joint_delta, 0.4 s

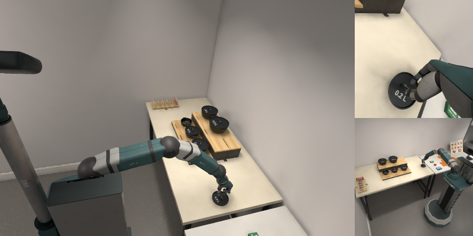R joints 91 70 64 21 -6, 57 -680 51, -6 21 -98, 6 -98 -21, 8, tips 15 31 124, 15 64 126, 7 44 74. Torso joints 753. Base. Camera -633 -131 1151, 78 -26 -57, -27 -96 7

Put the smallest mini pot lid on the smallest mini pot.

R502521496483498499t500499500i500500500m500500500 B500500500
